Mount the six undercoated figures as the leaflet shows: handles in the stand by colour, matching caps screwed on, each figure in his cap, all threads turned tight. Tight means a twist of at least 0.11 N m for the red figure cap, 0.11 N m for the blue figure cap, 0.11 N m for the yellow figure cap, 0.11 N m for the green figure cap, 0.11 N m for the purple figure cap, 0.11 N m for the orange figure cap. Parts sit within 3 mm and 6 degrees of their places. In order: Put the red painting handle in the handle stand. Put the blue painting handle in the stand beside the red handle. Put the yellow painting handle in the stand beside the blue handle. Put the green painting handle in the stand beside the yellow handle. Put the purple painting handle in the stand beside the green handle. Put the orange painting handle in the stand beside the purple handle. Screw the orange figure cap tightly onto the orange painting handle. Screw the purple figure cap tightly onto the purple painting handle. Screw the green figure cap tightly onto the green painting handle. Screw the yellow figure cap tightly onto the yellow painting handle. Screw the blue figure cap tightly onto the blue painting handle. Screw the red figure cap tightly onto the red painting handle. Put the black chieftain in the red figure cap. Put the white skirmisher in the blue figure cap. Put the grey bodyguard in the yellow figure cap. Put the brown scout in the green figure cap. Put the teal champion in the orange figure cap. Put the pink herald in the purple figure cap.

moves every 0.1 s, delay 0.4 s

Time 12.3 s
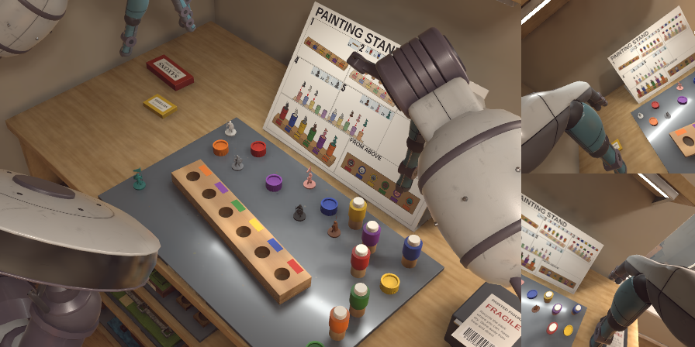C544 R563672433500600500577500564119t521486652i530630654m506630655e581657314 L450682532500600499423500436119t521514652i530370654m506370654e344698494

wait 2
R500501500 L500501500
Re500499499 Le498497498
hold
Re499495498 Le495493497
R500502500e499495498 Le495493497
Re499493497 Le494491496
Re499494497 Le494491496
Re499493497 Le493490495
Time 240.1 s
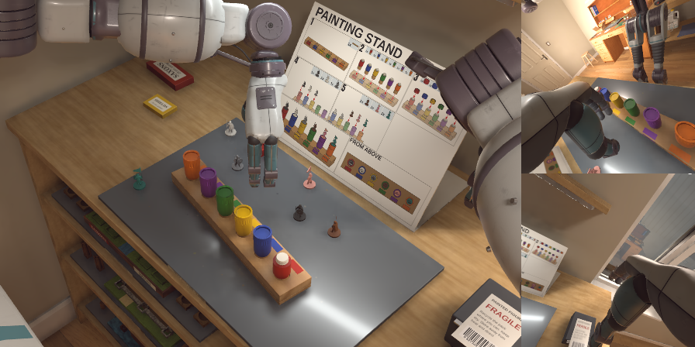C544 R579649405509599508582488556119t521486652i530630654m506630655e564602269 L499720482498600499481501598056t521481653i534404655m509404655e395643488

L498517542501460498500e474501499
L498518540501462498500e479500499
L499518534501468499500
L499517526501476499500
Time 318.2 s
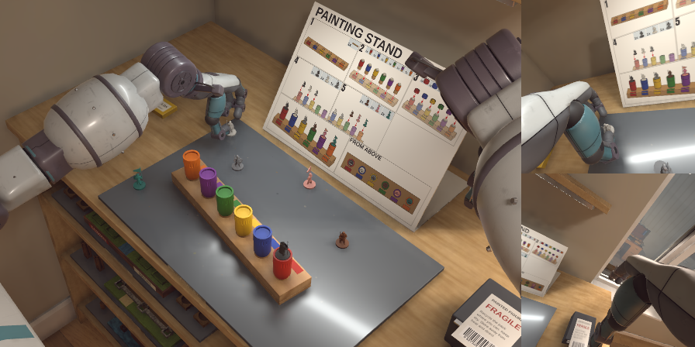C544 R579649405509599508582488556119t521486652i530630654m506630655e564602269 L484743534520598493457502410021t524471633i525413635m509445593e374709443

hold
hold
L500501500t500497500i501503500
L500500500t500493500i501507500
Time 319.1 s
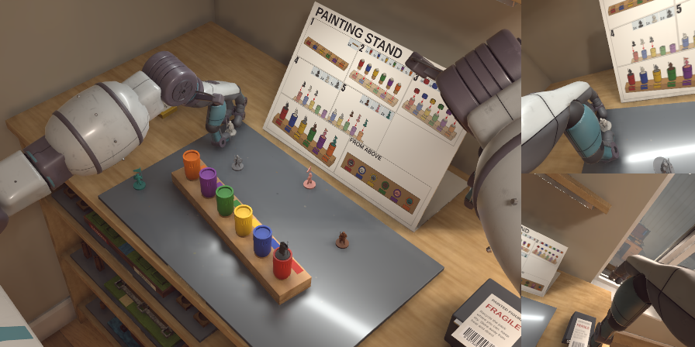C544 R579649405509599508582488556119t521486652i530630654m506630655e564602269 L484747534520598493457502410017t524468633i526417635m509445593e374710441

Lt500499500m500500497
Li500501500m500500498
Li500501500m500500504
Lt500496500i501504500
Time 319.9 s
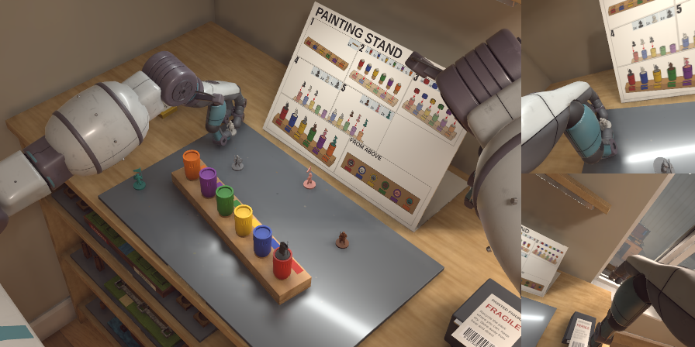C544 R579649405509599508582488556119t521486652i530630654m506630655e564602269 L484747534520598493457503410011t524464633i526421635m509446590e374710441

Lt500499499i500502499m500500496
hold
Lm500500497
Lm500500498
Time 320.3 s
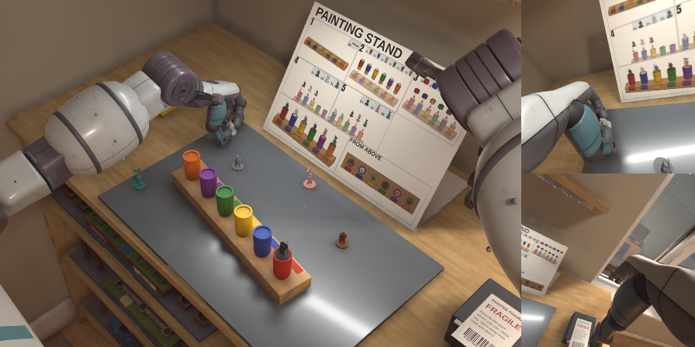C544 R579649405509599508582488556119t521486652i530630654m506630655e564602269 L484747534520598493457503410008t524463633i526423635m509446593e374710441

hold
Lm500500499
hold
L500499500
L500497500
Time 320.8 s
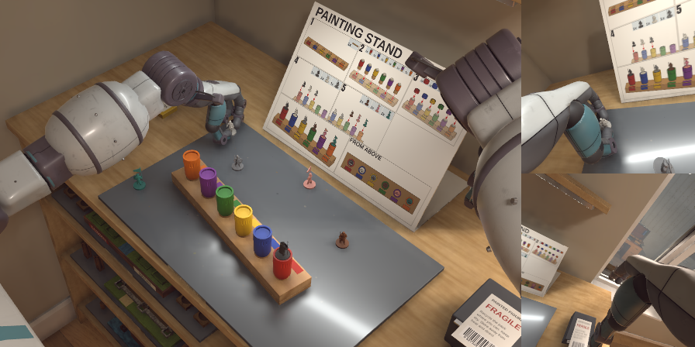C544 R579649405509599508582488556119t521486652i530630654m506630655e564602269 L484747534520598493457503410008t524463633i526423635m509445587e374710441

L500495500
L500493500
L500489499500501500500
L501483497500504500500
L501478493500509500500
L502475488500516500500
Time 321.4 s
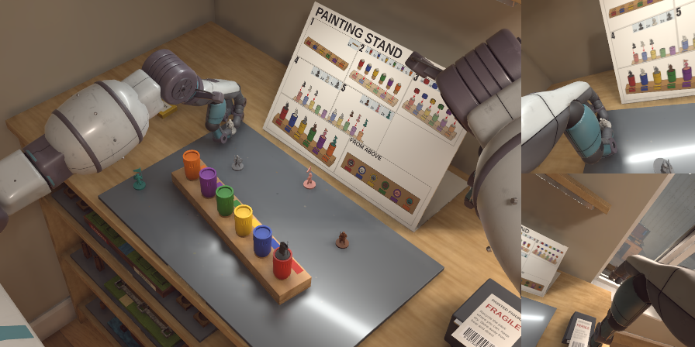C544 R579649405509599508582488556119t521486652i530630654m506630655e564602269 L484746534520598493457503410008t524463633i526423635m509445587e374710441

L503474482500523499500
L504475478500529499500
L505477475499534500500
L507480473499536500500
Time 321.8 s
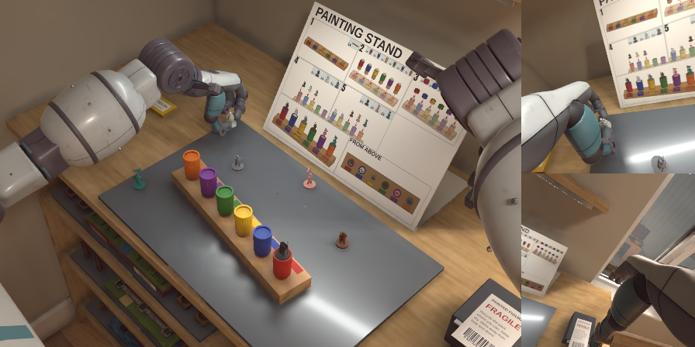C544 R579649405509599508582488556119t521486652i530630654m506630655e564602269 L485739532519598492450503414008t524463633i526423635m509445587e373708444

L507483472498537500500
L507487470498538500500
L507487471498538499500
L507489470498538499500
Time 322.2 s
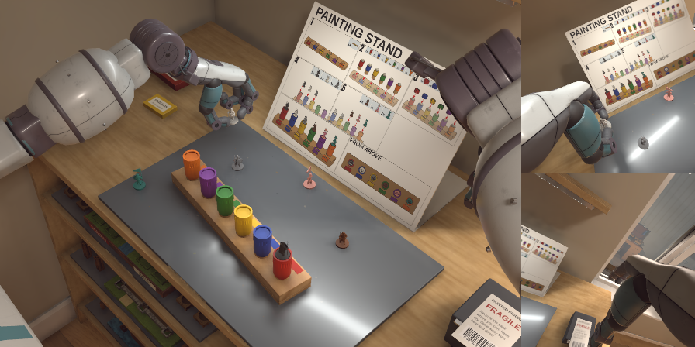C544 R579649405509599508582488556119t521486652i530630654m506630655e564602269 L486729522514598486419503441008t524463633i526423635m509445587e366702451

L507490470498539500500
L507491470499539500500
L508492470499539500500
L508494469498538501500
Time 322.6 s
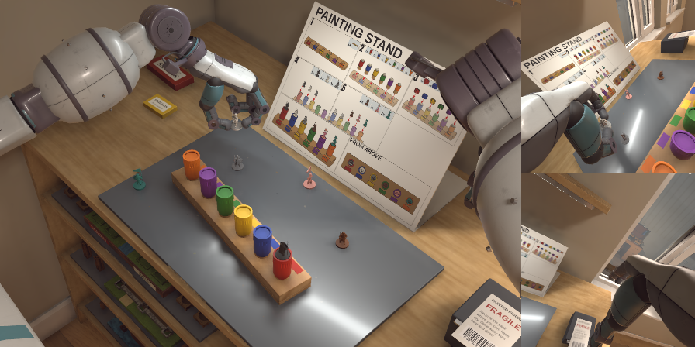C544 R579649405509599508582488556119t521486652i530630654m506630655e564602269 L488724510506598481401504489008t524463633i526423635m509445587e367694459

L508494469498539501500
L508494469499539501500
L508495469499539501500e536485509
L508495468499539501500e530475515
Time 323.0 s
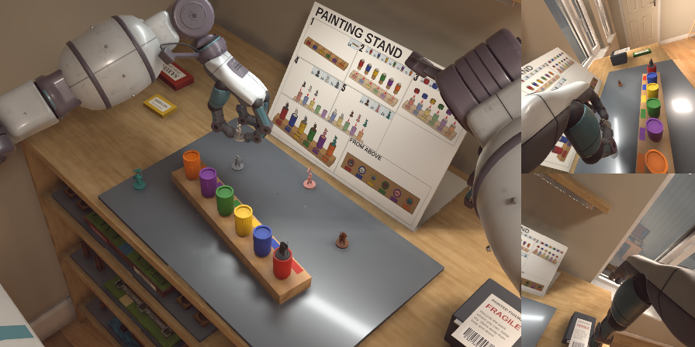C544 R579649405509599508582488556119t521486652i530630654m506630655e564602269 L490720498495598481409504542008t524463633i526423635m509445587e377689465

L507496468499539501500e526467519
L507497469500538501500e526464519
L506499469500538501500e528465517
L506499468499539501500e530465514
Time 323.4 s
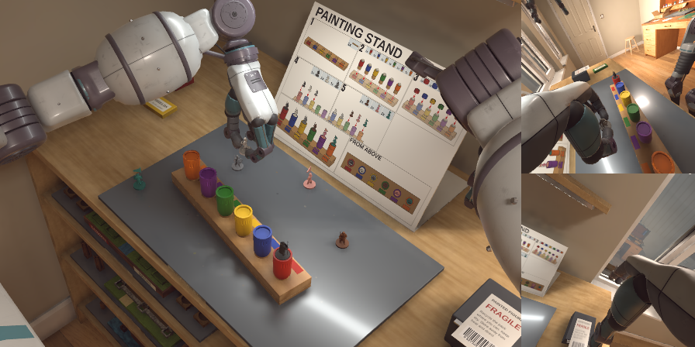C544 R579649405509599508582488556119t521486652i530630654m506630655e564602269 L493718486486598486444504583008t524463633i526423635m509445587e391684468

L506499469499539501500e532465512
L507499469499538501500e533464509
L506501468499538501500e534464507
L506501468499539500500e535463504
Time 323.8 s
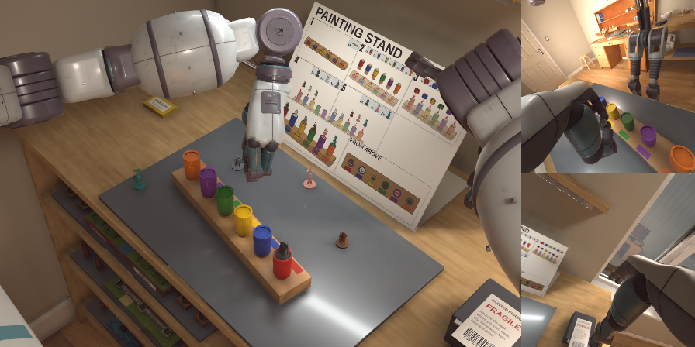C544 R579649405509599508582488556119t521486652i530630654m506630655e564602269 L495718473480598496494503600008t524463633i526423635m509445587e401671475

L505502469500539500500e536462502
L505504470500538501500e537461500
L504506470500538501500e538460497
L504506474500534501500e536460495
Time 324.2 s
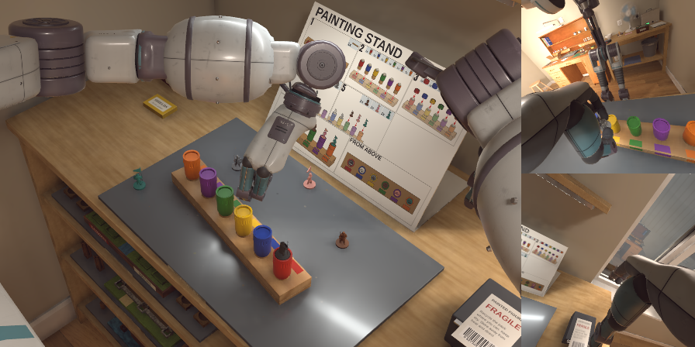C544 R579649405509599508582488556119t521486652i530630654m506630655e564602269 L497718461480598507546503589008t524463633i526423635m509445587e413657479

L504505480500528500500e531462494
L502506486499520500500e524471494
L500505491499513500500e516482495
L501502496500507500500e509489497
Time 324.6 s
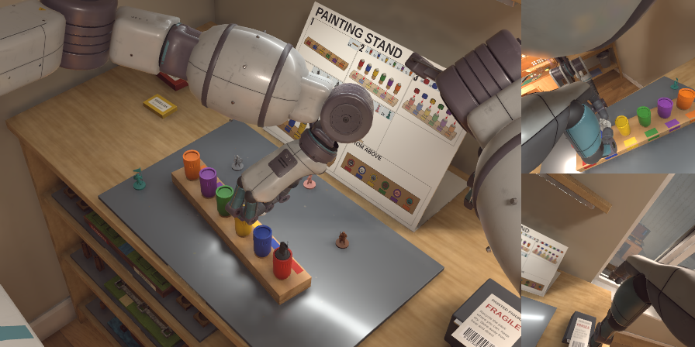C544 R579649405509599508582488556119t521486652i530630654m506630655e564602269 L498720449486598516585504552008t524463633i526423635m509445587e428642479

hold
L500501500
hold
hold
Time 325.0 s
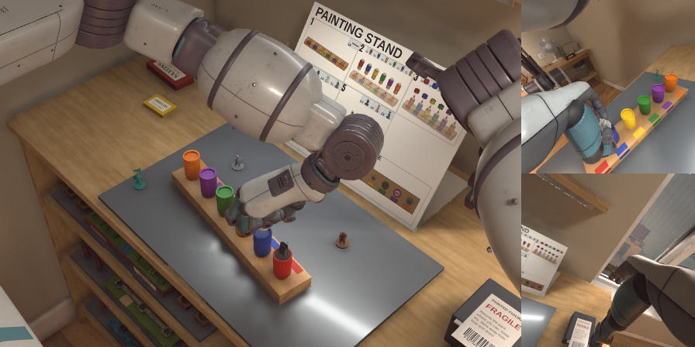C544 R579649405509599508582488556119t521486652i530630654m506630655e564602269 L499722444491598519596504528008t524463633i526423635m509445587e438630477

hold
hold
hold
L500502500e502497499
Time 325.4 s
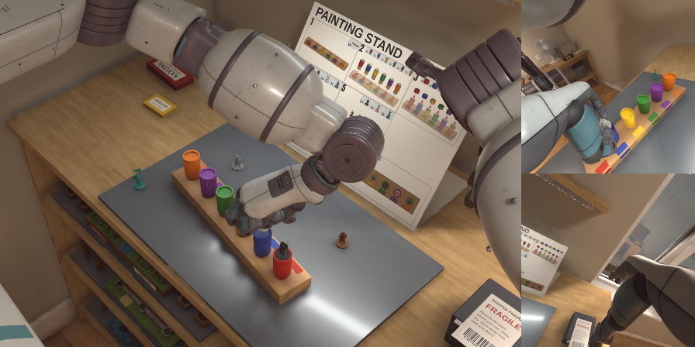C544 R579649405509599508582488556119t521486652i530630654m506630655e564602269 L499722444491598519596504527008t524463633i526423635m509445587e439629477

L501505500e505494498
L501506500e506493498
L501507500e506494498
L500506500e503497499
L500504500
hold
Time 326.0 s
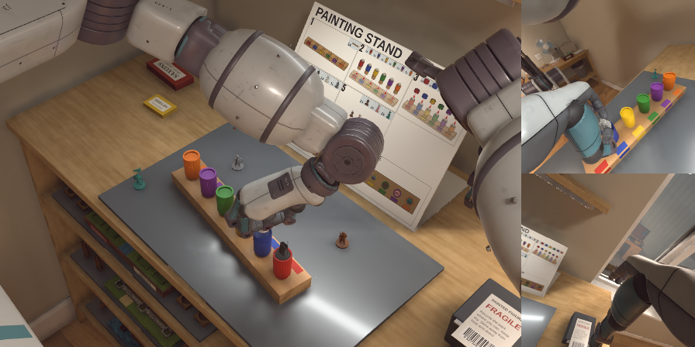C544 R579649405509599508582488556119t521486652i530630654m506630655e564602269 L499724444491598519596504527008t524463633i526423635m509445587e439627476

hold
hold
hold
Lt500499500i500501500
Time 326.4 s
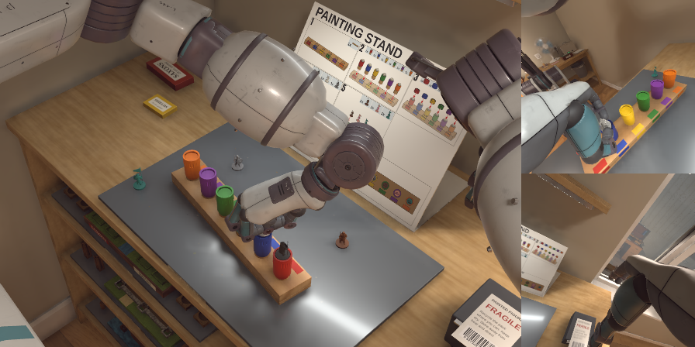C544 R579649405509599508582488556119t521486652i530630654m506630655e564602269 L499726444491598519596504527008t524463633i526423635m509445587e441626475

Lt500501500i500499500
L499500500
L498500500t500502500i500498500
L498500500i500497500m500500503
L497500499t500501500m500500504
L496500499m500500504
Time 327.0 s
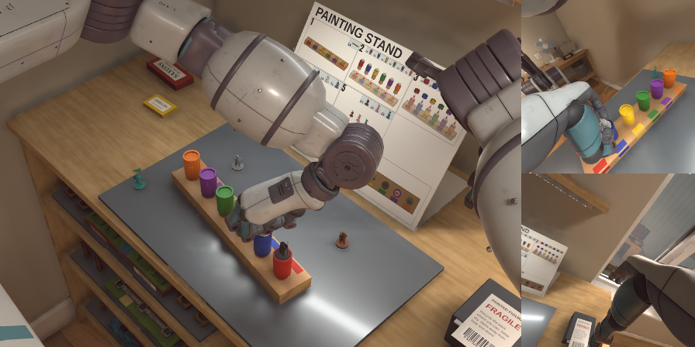C544 R579649405509599508582488556119t521486652i530630654m506630655e564602269 L499726444491598519596504527009t524463633i526423635m509445587e441626475

L497500499m500500503
L498500499
L499500499
hold
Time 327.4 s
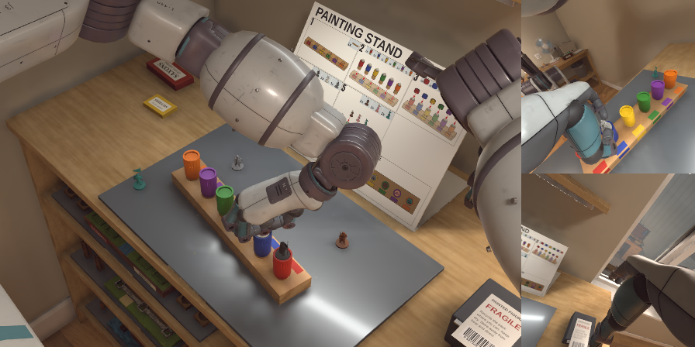C544 R579649405509599508582488556119t521486652i530630654m506630655e564602269 L498726444491598519596504527011t524465633i526420635m509446590e440626476

hold
L502498501t500501500i499498500
L504496501t500505500i499494500
L504489501t500505500i499494500
L502483501500499500500t500504500
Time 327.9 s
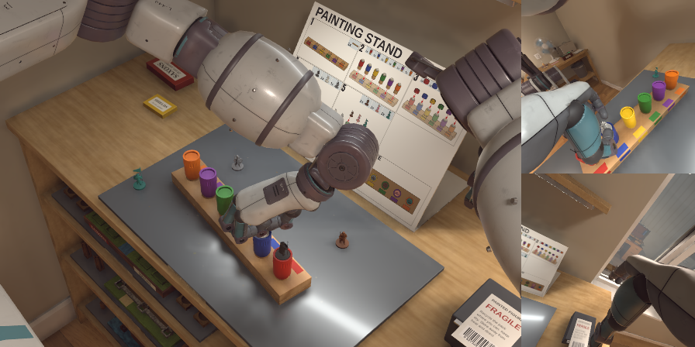C544 R579649405509599508582488556119t521486652i530630654m506630655e564602269 L498726444491598519596504527012t524465633i526420635m509446592e440626476

L499478506500493500500
L498478513500485500500e487489508
L496483524500473500500e479493512
L495488533499463500500e471498515
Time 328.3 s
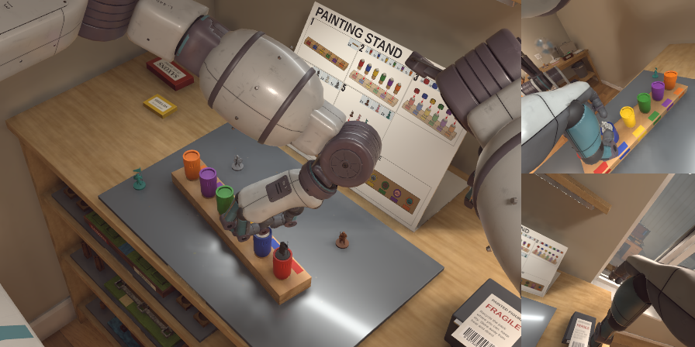C544 R579649405509599508582488556119t521486652i530630654m506630655e564602269 L499724444491598519596504527018t524469633i525415635m509446592e440626476

L493494540499457500500e464504516
L493496542499455500500e461505516
L492498542500454500500e458506515
L492502541500453500500e456507515
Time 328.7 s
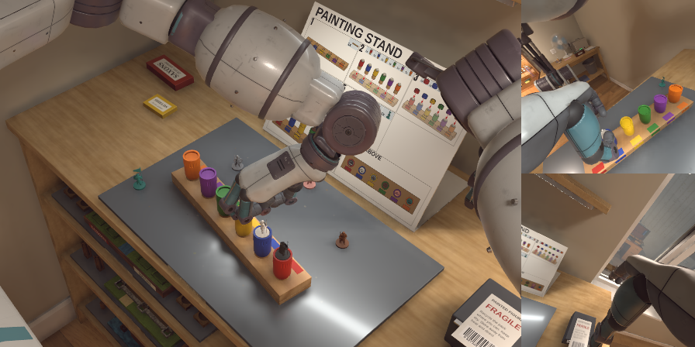C544 R579649405509599509582488556119t521486652i530630654m506630655e564602269 L498715449488598517589503546020t524470633i525413635m509446592e435621479

L492502541500453499500e453506514
L492503541500453499500e451504512
L491504541500454499500e449504510
L491506541500454499500e448503508
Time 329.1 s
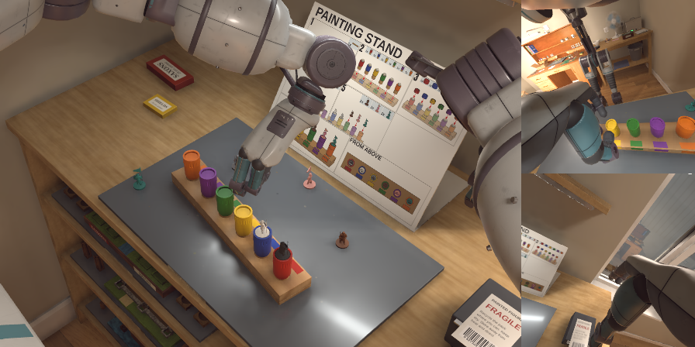C544 R579649405509599508582488556119t521486652i530630654m506630655e564602269 L495713464479598507546504589020t524470633i525413635m509446592e420623486

L490508541500453498500e446503507
L490508540500453498500e445501505
L490510538500454499500e447500502
L491511536500457499500e452499500
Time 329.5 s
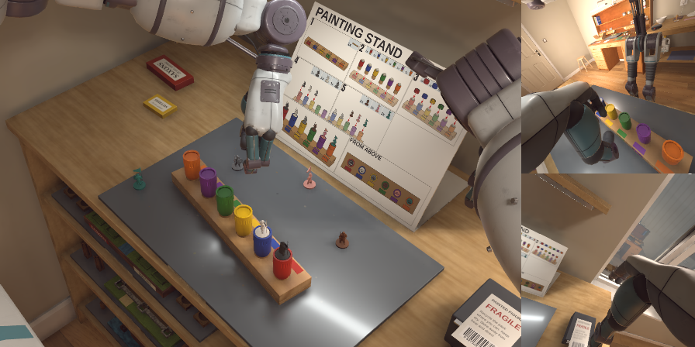C544 R579649405509599509582488556119t521486652i530630654m506630655e564602269 L493714480479597493482503598020t524470633i525413635m509446592e402625491

L492511530501464498500e460499499
L494511523501472498500e470499499
L496509514501481499500
L498507508501489499500
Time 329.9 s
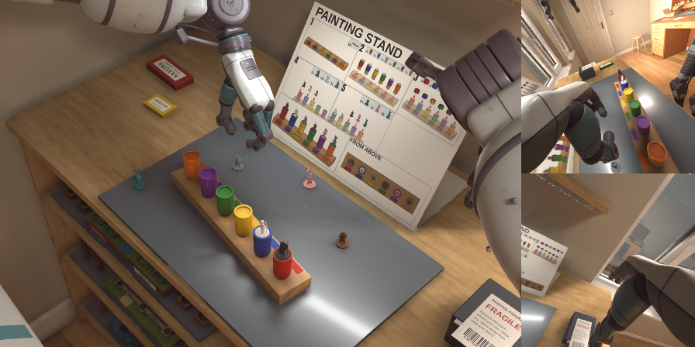C544 R579649405509599508582488556119t521486652i530630654m506630655e564602269 L490717496487597482426503568020t524470633i525413635m509446592e382625493

L500503503501495499500
hold
hold
hold
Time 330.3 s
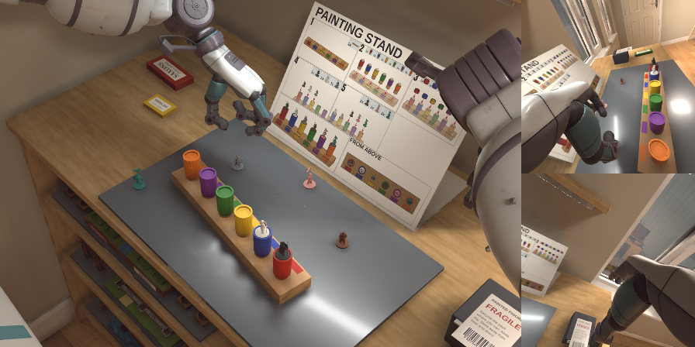C544 R579649405509599508582488556119t521486652i530630654m506630655e564602269 L488721505495598478405503532020t524470633i525413635m509446592e370625493

hold
hold
hold
Le498504499
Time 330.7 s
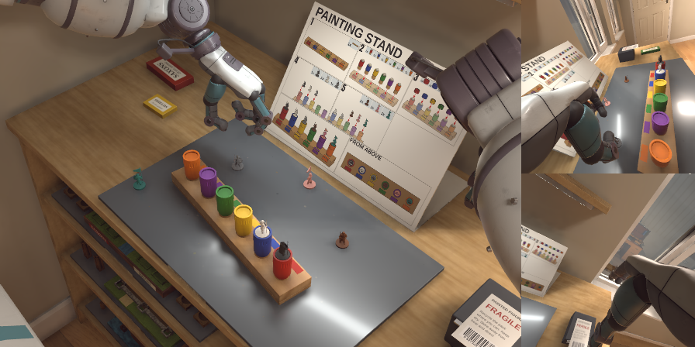C544 R579649405509599508582488556119t521486652i530630654m506630655e564602269 L488722506497598479404503528020t524470633i525413635m509446592e369625493

Le496512498
Le494518497
Le493520496
Le494520496
L500500500e494520495
Le495521495
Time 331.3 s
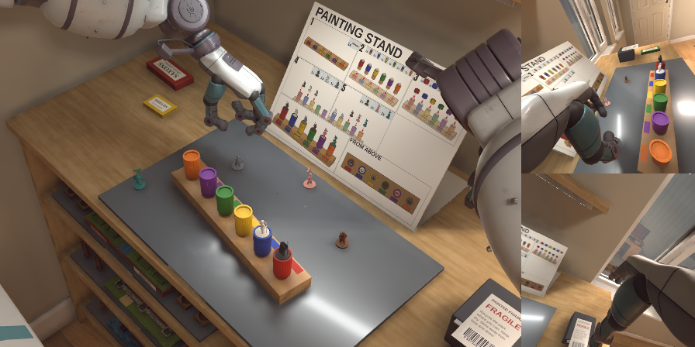C544 R579649405509599508582488556119t521486652i530630654m506630655e564602269 L488722506497598479404503528020t524470633i525413635m509446592e368627492

Le495521495
Le496521494
Le497521494
L500499501e497521493
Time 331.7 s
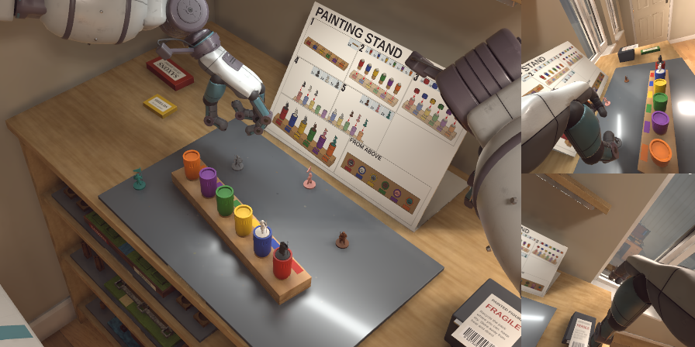C544 R579649405509599508582488556119t521486652i530630654m506630655e564602269 L488722506497598479404503528020t524470633i525413635m509446592e366635491

Le498523493
Le499523492
Le500523492
Le501523491
